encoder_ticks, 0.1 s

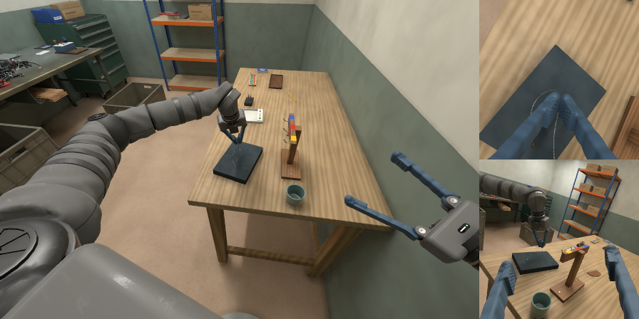R joints 4 23 6 140 -124 74 -70, 451 -113 1111, 55 83 -7, 77 -47 44, 124. L joints 72 47 -74 85 -142 90 -134, 675 316 908, 35 1 -93, 52 -83 19, 0. Camera 94 35 1430, 64 30 -70, 42 -91 0
2099,2313,2121,3643,641,2886,1254,124,2868,2580,1202,3020,433,3067,520,0

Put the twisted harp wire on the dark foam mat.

2099,2313,2121,3644,640,2886,1255,124,2831,2550,1194,3029,423,3030,542,0
